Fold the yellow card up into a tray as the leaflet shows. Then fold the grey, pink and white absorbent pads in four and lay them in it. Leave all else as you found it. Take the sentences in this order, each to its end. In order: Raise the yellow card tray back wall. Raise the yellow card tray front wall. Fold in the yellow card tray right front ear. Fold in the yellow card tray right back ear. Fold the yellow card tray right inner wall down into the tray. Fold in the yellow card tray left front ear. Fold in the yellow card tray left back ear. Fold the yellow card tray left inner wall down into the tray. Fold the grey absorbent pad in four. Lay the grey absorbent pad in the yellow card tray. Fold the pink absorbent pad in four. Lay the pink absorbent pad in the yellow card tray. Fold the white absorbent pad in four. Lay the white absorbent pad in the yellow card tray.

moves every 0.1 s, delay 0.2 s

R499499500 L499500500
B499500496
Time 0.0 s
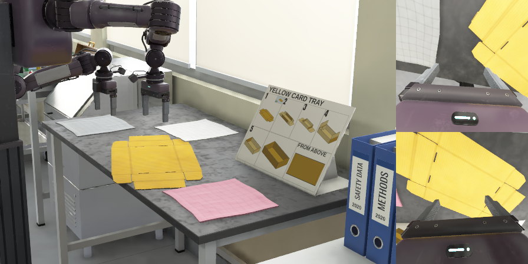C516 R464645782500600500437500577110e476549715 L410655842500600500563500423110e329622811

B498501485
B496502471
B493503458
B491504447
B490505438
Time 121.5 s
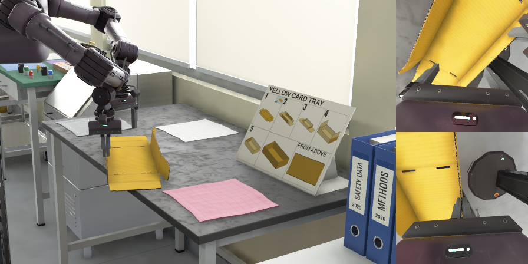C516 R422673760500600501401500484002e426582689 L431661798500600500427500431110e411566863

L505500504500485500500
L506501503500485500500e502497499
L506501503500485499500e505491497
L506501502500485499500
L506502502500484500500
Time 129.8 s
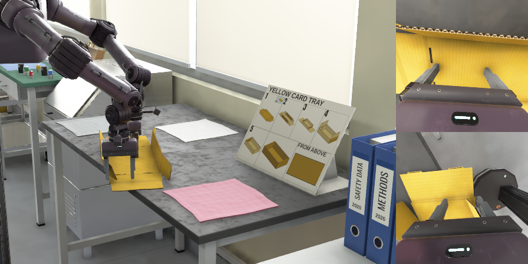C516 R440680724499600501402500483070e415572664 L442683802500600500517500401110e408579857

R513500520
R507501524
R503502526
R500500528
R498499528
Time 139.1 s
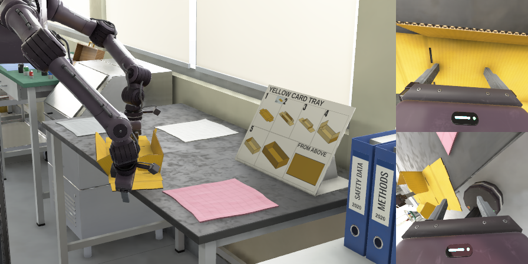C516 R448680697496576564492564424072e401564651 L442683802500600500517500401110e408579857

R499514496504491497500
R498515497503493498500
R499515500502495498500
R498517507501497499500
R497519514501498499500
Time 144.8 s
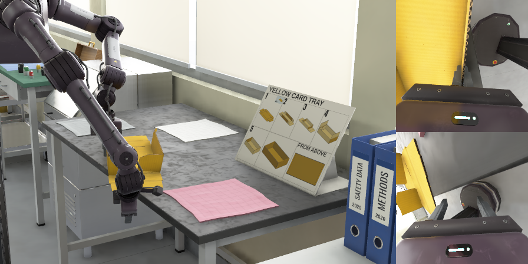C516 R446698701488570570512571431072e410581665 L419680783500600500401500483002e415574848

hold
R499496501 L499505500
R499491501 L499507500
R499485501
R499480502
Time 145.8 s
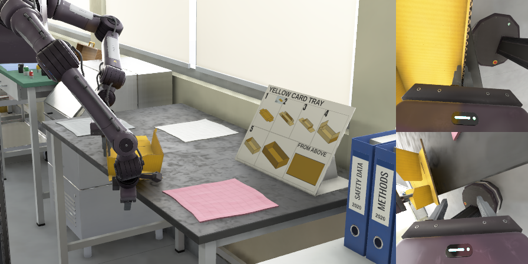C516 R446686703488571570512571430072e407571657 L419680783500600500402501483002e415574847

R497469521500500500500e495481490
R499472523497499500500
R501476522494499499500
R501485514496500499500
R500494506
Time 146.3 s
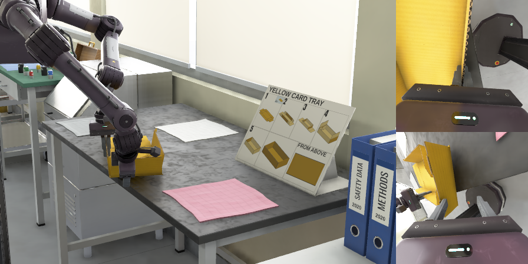C516 R445670712488573568512569428071e403560651 L420681783503600501402503483002e415574847

hold
L497507501
R499500499 L497507501500500500500
R500502495502500501500 L497507501500500497500
R501505490505500501500 L496507501501500493500
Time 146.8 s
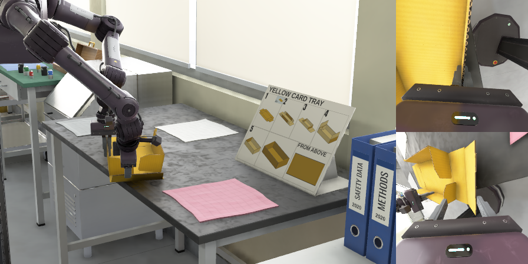C516 R445666716489575565513566426072e403558650 L420681783500600500402500482002e415574847

R501507490506500501500 L496507501501500490500
R500509493505500501484 L496507501501501489500
R500511501504500500500 L496507501501501489500e499505493
R498512508503500500460 L496507501501500490500e500505492
R497512513502500500460 L496507501501500492500
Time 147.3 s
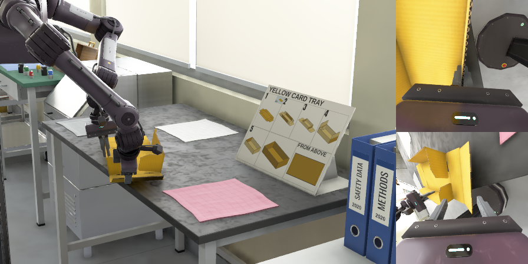C516 R446670712487570571512572431072e404561651 L419681783516599503403517483002e415575846

R497511513501500500460 L496507501501501495500
R498508511501500500460 L497507501500501498500
R499505508500500500470
hold
R499501502
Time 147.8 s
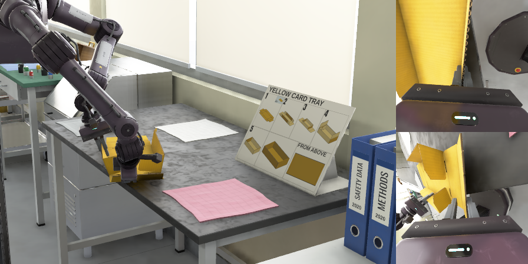C516 R445676717487566574512575435016e406566655 L419681783532595506407532483002e415577843

R499500501
hold
hold
hold
R499496502497501500500
R499492503494501499500
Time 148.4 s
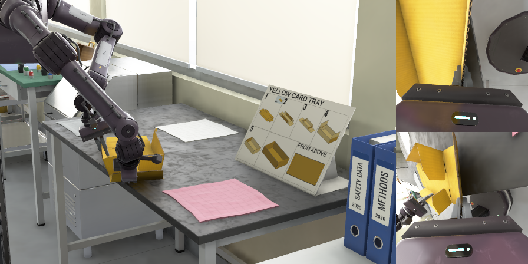C516 R445677718487567573512574434003e407567655 L419681783532595506407532483002e415577843

R498488505492500499500
R498486506490500498500
R498485508489500498500
R498483510488500499500
R498482513487500498500
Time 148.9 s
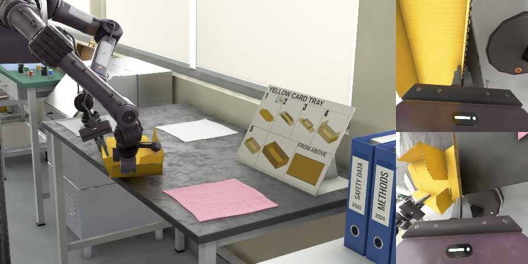C516 R444672719489578562514563423003e405562652 L419681783532595506407532484002e415577843

R498483515486500498500 L497507502
R498484517486500498500
R497485518486500498500
R497487519485500498500
R497489520485500498500
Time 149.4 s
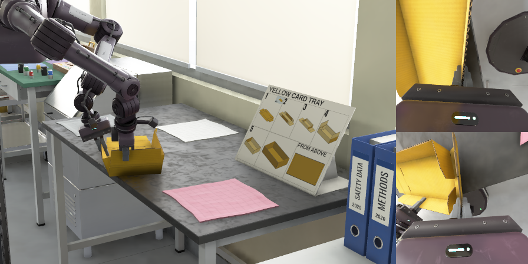C516 R443663726493592538516539409003e407557652 L419681783532595506407532484002e415577843

R497490520485500498500e531498527
R497492520485499498500
R497493520486499498500
R497493519487500498500
R498494516488500498500
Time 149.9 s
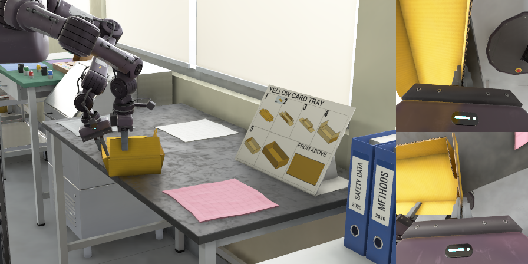C516 R441659736498600509517509402003e421557665 L419681783532595506407532484002e415577843

R498495514490500499500e521498535
R498495509494500500500e513496523
R499495505e505497509
Re501499502
hold
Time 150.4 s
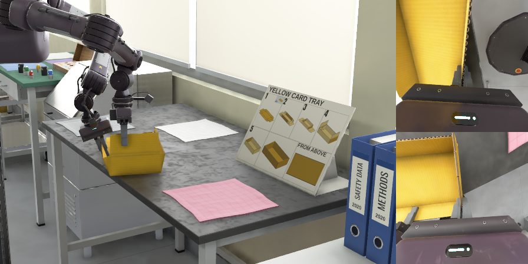C516 R441657742502600491518490402003e433557682 L419681783532595505407533483002e415577843

R499498502501500501528
hold
hold
R499497503
hold
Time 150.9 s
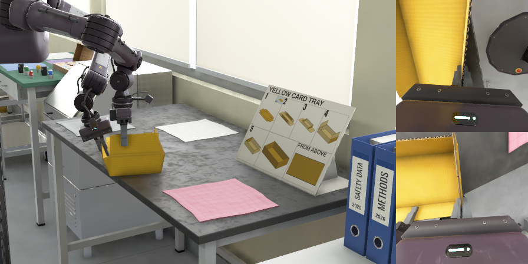C516 R441658742502600491518491402003e433557682 L419681783532595506407533483002e415577843

hold
hold
hold
R500499500500501500515
R501493495503501501500
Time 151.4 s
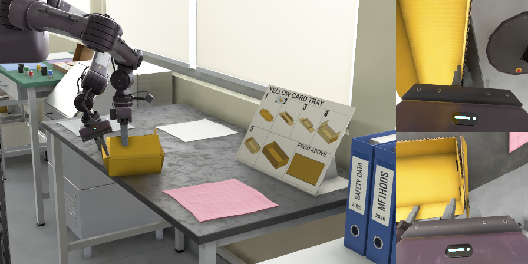C516 R441657742501600492518492402031e433557682 L419681783532595506407532483002e415577843

R503486490506500501515
R504484485509500501500
R505486482510500502508
R507489479511500502500
R509492477512500502503
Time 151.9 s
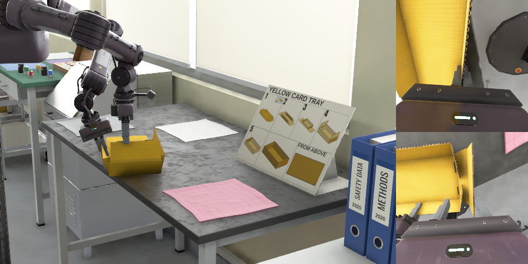C516 R442652737499600502517502401066e427554672 L419681783532595506407532483002e415577843

R509495475512500502500 L497507502500500502500
R510497474512500502500
R509501474512500502500
R508504475512500502500
R507508475511500502500
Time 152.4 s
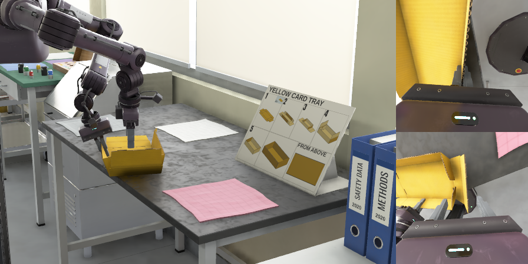C516 R448649723495597525517525405070e410551654 L419681783532595505407532483002e415577843

R507510476510500502500
R505510481509500502500
R504508486507500501500
R501505493
R500501498
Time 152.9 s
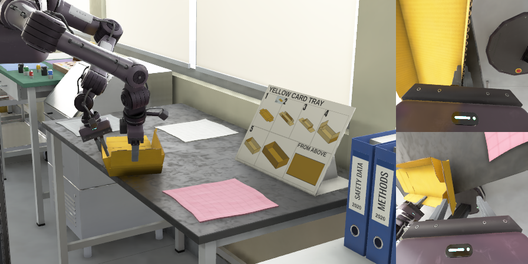C516 R452654710492590543515544412070e402552648 L419681783532595505407532483002e415577844

R499499501
hold
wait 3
R499499502
hold
R499499501
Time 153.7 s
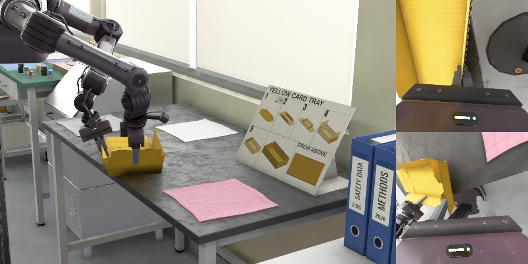C516 R452654709492589545515545412070e401552648 L419681783532595505407532483002e415577843

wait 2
R499513503503500500500e507503504
R498526506506500501500e512508508
R498528509507500501500
R497524512506500501500
R496516515504501500500
